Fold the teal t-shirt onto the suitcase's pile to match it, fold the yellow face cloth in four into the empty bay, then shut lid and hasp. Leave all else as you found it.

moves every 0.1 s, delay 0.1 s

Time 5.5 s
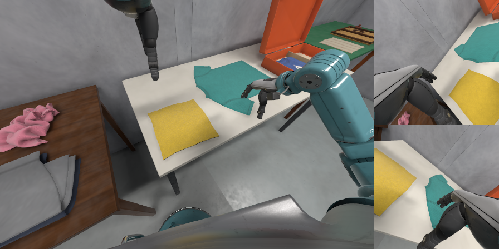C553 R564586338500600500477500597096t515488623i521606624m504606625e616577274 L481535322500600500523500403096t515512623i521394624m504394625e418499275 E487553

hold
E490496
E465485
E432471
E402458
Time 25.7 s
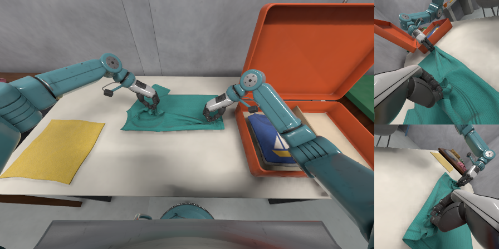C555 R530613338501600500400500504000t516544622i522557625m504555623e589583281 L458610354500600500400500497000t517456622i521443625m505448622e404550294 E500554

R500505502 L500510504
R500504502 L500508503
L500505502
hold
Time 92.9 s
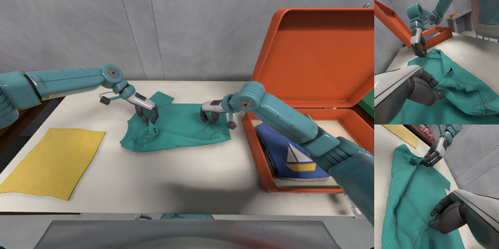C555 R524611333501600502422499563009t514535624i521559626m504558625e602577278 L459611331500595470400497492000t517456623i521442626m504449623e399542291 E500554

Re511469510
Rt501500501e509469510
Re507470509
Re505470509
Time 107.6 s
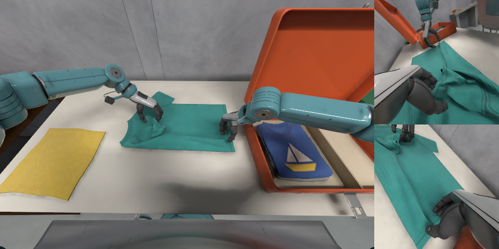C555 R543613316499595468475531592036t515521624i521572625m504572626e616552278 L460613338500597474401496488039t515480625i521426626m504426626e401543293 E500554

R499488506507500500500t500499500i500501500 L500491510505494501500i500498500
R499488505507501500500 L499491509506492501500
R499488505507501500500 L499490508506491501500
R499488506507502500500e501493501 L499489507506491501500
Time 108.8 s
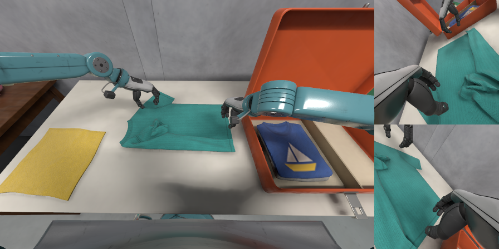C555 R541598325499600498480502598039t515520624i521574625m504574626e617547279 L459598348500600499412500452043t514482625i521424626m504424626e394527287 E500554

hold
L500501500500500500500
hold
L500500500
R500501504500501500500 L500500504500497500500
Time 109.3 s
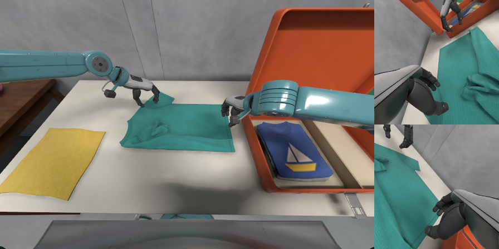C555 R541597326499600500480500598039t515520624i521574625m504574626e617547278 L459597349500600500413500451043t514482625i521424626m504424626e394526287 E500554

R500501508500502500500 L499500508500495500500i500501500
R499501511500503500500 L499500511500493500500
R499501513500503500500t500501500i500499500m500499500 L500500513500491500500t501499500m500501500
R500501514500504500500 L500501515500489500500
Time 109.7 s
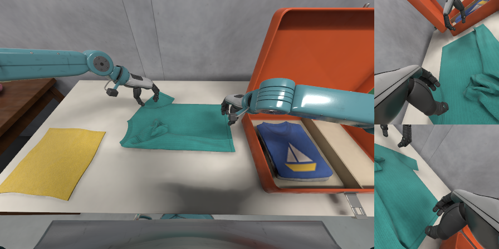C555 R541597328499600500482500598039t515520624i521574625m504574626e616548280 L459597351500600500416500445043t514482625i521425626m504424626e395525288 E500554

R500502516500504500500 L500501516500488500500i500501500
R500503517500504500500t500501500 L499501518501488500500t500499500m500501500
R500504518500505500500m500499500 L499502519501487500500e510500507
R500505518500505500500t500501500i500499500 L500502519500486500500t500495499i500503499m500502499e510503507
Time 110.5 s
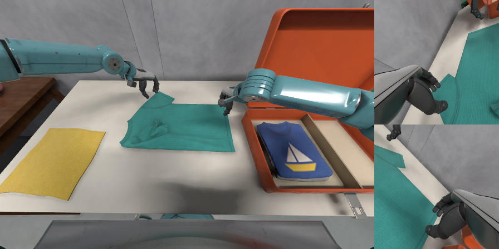C555 R541601344499600500496500600032t515523624i521571625m504571625e608550287 L459599368500600500445500416034t515477624i521429625m504428625e405525295 E500554

R501507519500505500500t500499500i500499500m500499500 L499505520500485500500t500492499i500504500m500503500e517504510
R501508518501504500500t500504500i500498500m500498500 L500508520500485501500t500499500i500501500m500501500e517508509
R501508517501504500500t500499500i500501500m500499500 L500510520501485501500t500494499i500504500m500503500e518510509
R502509517500505500500i500500501m500501500 L500511519501486500500t500504501i500498501m500500501
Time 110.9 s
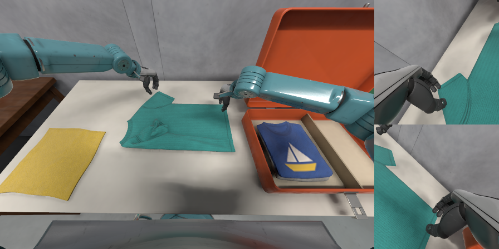C555 R542603351499600500503501600030t515524624i521570625m504570625e605551289 L458601375500600499462499407027t515472624i521432625m504430625e411527298 E500554

R502510516500504500500t500499500m500501500 L500512518500486500500t500503500i500499500m500499500
R501510514500504500500i500499500 L500513517500487500500t500504501m500499500
R501510513501504500500i500498499 L500512516501488500500m500501500
R501509512501503500500i500499500m500499500 L500512514501490500500
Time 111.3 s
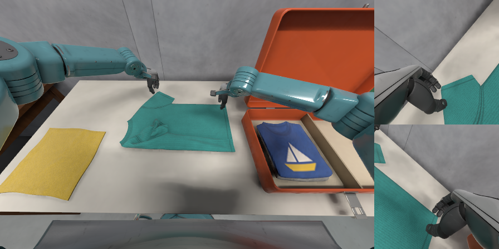C555 R542608358499600499510501599031t515524624i521569626m504570625e600554291 L459607384500600499484499401030t515476624i521431625m504429625e421533302 E500554

R501508510500502500500 L500511512501491501500e516516505
R502507508500502500500 L500510510500492501500t500499500i500501500e514516503
R501506507500502500500 L499508509500493500500
R500504504 L500504505
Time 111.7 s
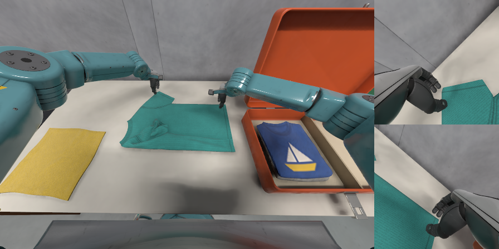C555 R543611363499600500514501599030t515524624i521569626m504569625e597555292 L458611389500600499497499400030t515475625i521431625m504431625e427539303 E500554

hold
L500500500
hold
L500501501
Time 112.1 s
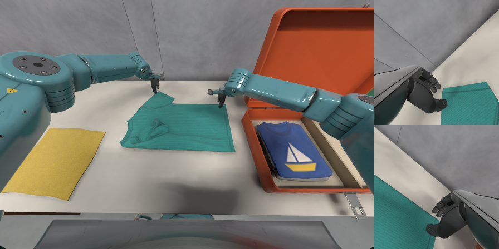C555 R543612363499600500514501599030t515524624i521569626m504569625e597555293 L458612390500600500499500400029t515475625i521432625m504431625e428540303 E500554

R501502501 L501503501
R503505501500499500500 L502505500
R503508502500498500500 L502508500
R504509502501497500500e502500499 L502509501
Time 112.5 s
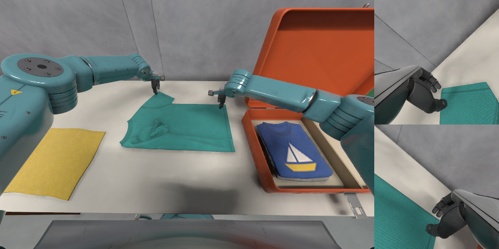C555 R544614364499600499513501599030t515524624i521569626m504569625e597556292 L459614390500600500499500400029t515475625i521432625m504431625e429541303 E500554

R504510502501497500500 L502510502
R505509502500497500500 L503510502
R503509502 L503509501
R502507502500498500500 L501506501
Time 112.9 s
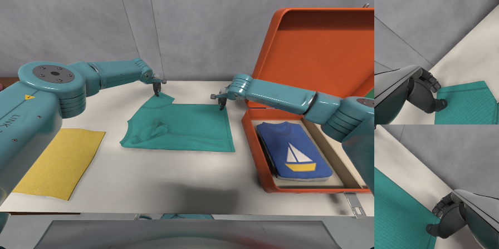C555 R545618365499600500509500600030t515524624i521569626m504569625e598556292 L460618390500600500499500400029t515475625i521432625m504431625e431544303 E500554

L500504501
hold
Li500499501
hold
Rt499502500i500498500m500498500 Lt500498500i500501501m500502500
R500501500t500508498i500493498m500497499 L500502499t500492498i500504499m500503499
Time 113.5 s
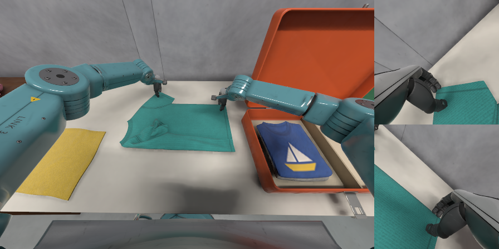C555 R546619365499600500508500600030t516524624i521569626m504569625e598557292 L460619391500600500499500400029t515476625i521432626m504431625e433546304 E500554

R500501499t501518495i500487496m500494498 L500502498t501483496i500510497m500506498
R500501498t503529490i499480493m500490497 L500502498t502475492i500516495m500508497
Rt504532486i499479492m500489496 L500501498t503473489i499517494m500509497
R500500498t503524488i499484493m500490496 L500500498t503477489i499515494m500509497
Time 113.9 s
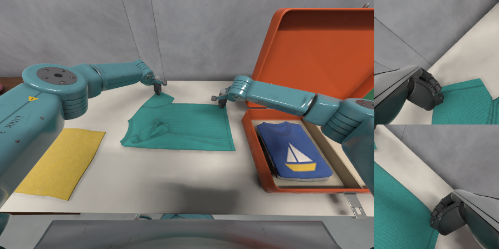C555 R546619364499600500508500600000t517543619i520555622m504561623e598557291 L460619390500600500499500400001t516457620i521444622m504438623e432546303 E500554

R500500498t503518491m500493498 L499499498t503481491i499514494m500507498
R500500498t503516493i501484494 L499500498
R500500498t503512495i503486495m501497500 Li500516494m501505499
Rt502510496i502486495 L500500498t504487494i500515494m501505499
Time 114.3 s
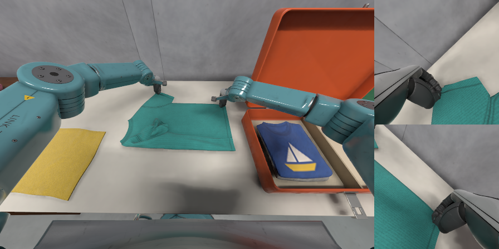C555 R546619363499600500508500600000t516549618i519555623m504554621e598557291 L460619389500600500499500400000t514451618i520443623m504445621e431545303 E500554

R500500498t502508497i500486495m500497500 Lt504486494i499516494m500504500
Rt502507497i500487495 L500500498t503486494i498515494
R500501498t502511496i500485494m500497500 L500500498t503483492i498517493m500505499
R500501498t503514494i499483493m500496499 L500500498
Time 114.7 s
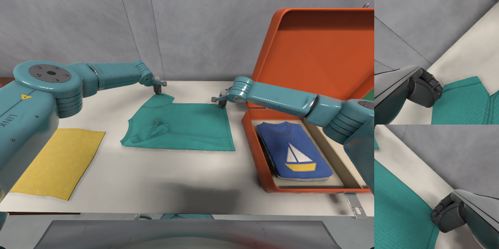C555 R546619363499600500508500600000t515548619i521555624m504553622e599557291 L460619388500600500499500400000t516448618i523448623m504447622e430544303 E500554

R500500498t503518491i499481491m501495498 L500500498t503483491i496516493m501506498
R500501498t505525485i500475487m501492496 L500500498t505480488i495515493m501509496
R500501498t505526484i500474486m501491495 Lt505479487i495515492m501510495
Ri498474486 L500500499t500514507i498494503m500498502
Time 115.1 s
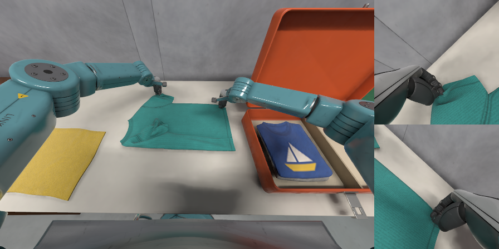C555 R546619362499600500508500600000t515549619i521554624m505553623e599557290 L460619388500600500499500400000t515445617i522452622m505447623e429543303 E500554

Rt505526484m500490495 Lt500511507i499497503m500501502
hold
L500501500t501507505i499502501m500504501
Ri497474486m500490495 Lt501506504i499504500m500505500
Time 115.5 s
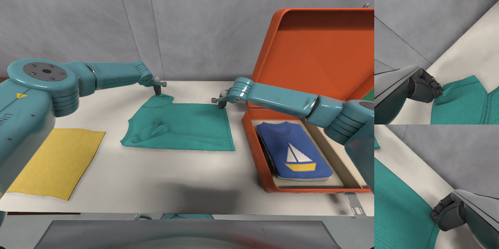C555 R546619362499600500508500600000t515550619i522553624m505552623e599557290 L460619388500600500499500400000t514447621i522449625m504447625e428543303 E500554

Lm500506500
Rt505526484 Lt502497498i498511496m501507497
Rt506526484i497474486 Lt505480490i496521490m502512494
Rm501493497 Lt507466479i495530483m502517490
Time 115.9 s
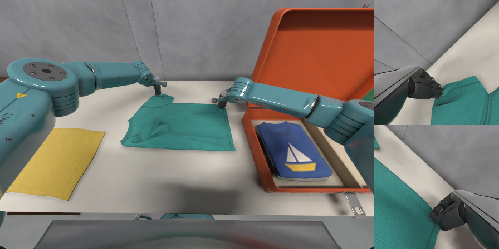C555 R546619362499600500508500600000t514551619i521552625m504549621e599557290 L460618388500600500499500400000t514447622i522450626m504449626e429543303 E500554

Lt506466478i494530482m501517490
Rt506526483i497473485m501492496 Lt506466478m500517490
Rt506527483
hold
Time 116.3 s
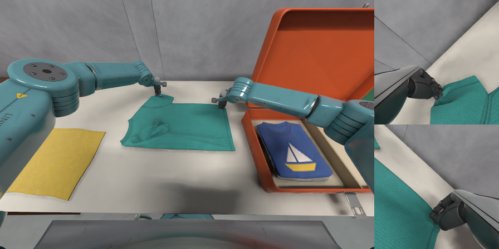C555 R546619362499600500508500600000t514551619i522552625m503548622e599557290 L460619388500600500499500400000t514445621i522452625m504452625e428543303 E500554

Ri497473485
hold
R500500499 L500498499
R500498498501500500500 L500494497501500500500
R500495497502499500500t507527483 L500489497503499500500
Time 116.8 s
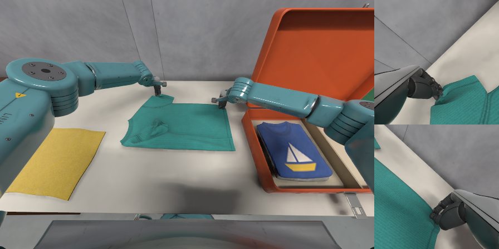C555 R546619361499600500508500600000t513551620i521551625m503548622e600557290 L460618387500600500499500400000t514444621i522453625m504452625e428543303 E500554

R500494497503499500500 L500485496503500500500
R500493498503499500500 L499484495503500500500t507468479
R500494497503499500500 L500484495503500500500
R500494497503500499500 L500487496502500500500
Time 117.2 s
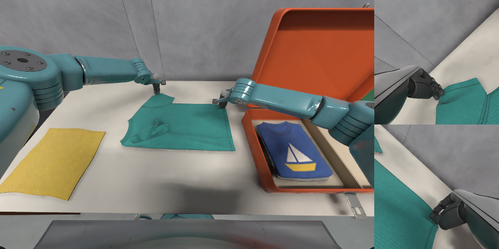C555 R546616360499600504506496600000t513551620i521551625m503548622e601557289 L460612385499600505499505400000t514444621i522453625m504452625e424537302 E500554

R500495498502500499500 L500489497501500500500
R500497499501500500500 L500493498501500500500t501513503i499497501m501497500
Lt501513504i499497500m500497500
Lt500512503i500498500m500498500
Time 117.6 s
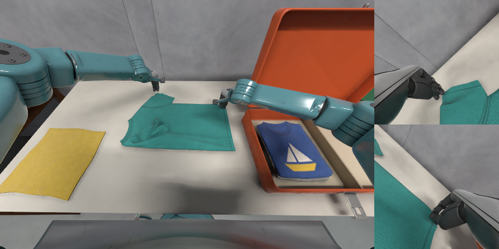C555 R546614360500600507506493600000t513551620i521551625m503548622e603557288 L460608384500600507499507400000t514445621i522450626m504451626e421533302 E500554

Lt501503500i500505498m500502499
Rt506523486i497476487m502494497 Lt500502500i500506499m500503499
Rt504516490i498482491m502496498 Lt499506501i500502500m500501499
Rt503509495i499487495m502499500 Lt499509502i500499500m500499500
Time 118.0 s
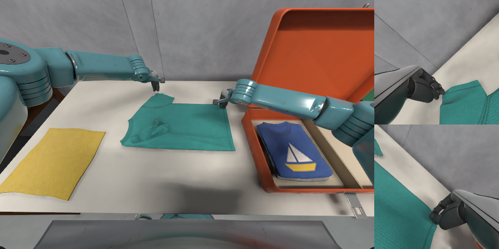C555 R546614360500600507506493600000t513551620i522551625m503548622e603557288 L460608384499600507499507400000t514446620i524451625m503451625e421533302 E500554

Rt502502498i500491497m501501501 Lt498509502i500498500
Rt500495501i500497500m500503502 Lt498508502i501499501
Rt499492502i499500501m499504503 Lt498507502i502499501m499499501
Rt498492501i499501500m499505502 L500501501t497509502i501497501m500498500
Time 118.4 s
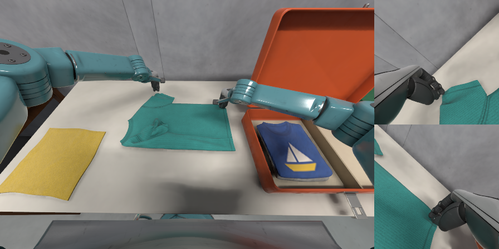C555 R546614360500600507506493600000t515547620i524552626m504549623e603557288 L460608384499600507499507400000t514448619i524451625m503451625e421533302 E500554

R499499500t498491502i499503501m499506502 Lt497512503i501495502m500496501
R499499501t499490501i501510501m500508500 L500501501t497519503i502488503m500490501
R500498501t500494501i500508501m500504500 L500502501t497514503i502488503m500494502
R500498501t501493501i500510500m501507500 L501502501t497517502m499491501
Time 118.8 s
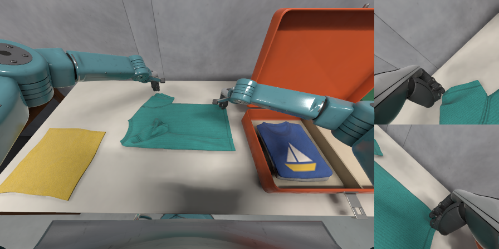C555 R545614360500600507506493600006t513535622i523555627m503558625e603557289 L460609385499600507499507400003t512461622i526442628m503444626e421534302 E500554

Rt501498501i499508500m501502500 L501501502499500500500t500506501m500497500
R500499501499500500500t501495501i499511500m501506500 L500501502t501508501i499494500m501492500
R500499501t501498501i499503499m500502500 Lt502502501i498498499m501497500
R499499501t501495501i499504499m500506500 L500502501t502506501i499492499m501493499
